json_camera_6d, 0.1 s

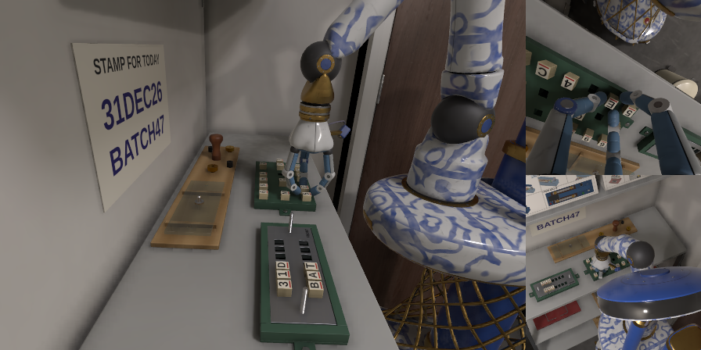R 91 25 631, -6 91 40, 1 40 -92, 24, tips 0 -20 147, 17 10 146, -17 10 146. Base. Camera 307, 5 -91 -40
{"arm": {"position": [0.091, 0.025, 0.631], "rotation": [0.998, 0.049, 0.034, 0.011, 0.401, -0.916], "gripper": 0.024, "thumb": [0.000, -0.020, 0.147], "index": [0.017, 0.010, 0.146], "middle": [-0.017, 0.010, 0.146]}, "base": [0.000, 0.000, 0.000]}

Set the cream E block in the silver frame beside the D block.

{"arm": {"position": [0.091, 0.025, 0.631], "rotation": [0.998, 0.050, 0.034, 0.011, 0.401, -0.916], "gripper": 0.019, "thumb": [0.000, -0.016, 0.147], "index": [0.014, 0.008, 0.146], "middle": [-0.014, 0.009, 0.146]}, "base": [0.000, 0.000, 0.000]}
